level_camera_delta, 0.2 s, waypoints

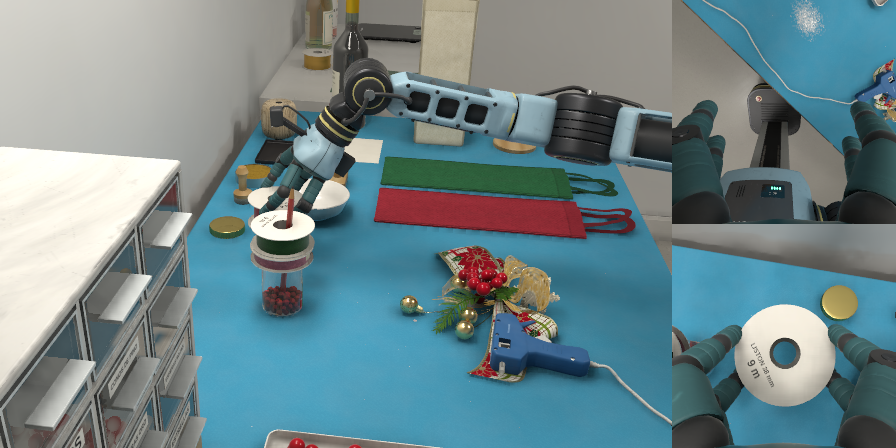R -73 501 1001, -57 82 -4, -6 0 100, 71, tips 19 -43 131, 19 45 131, -19 37 131, -19 -35 131. L 403 269 497, 0 100 0, -61 0 79, 112, tips 19 66 131, 19 -66 131, -19 -66 131, -19 66 131. Camera 594, 1 47 88, 100 -3 0

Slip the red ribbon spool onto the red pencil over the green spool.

R502436490500500500485t500511499i500482499m500491499r500509499 L500500500
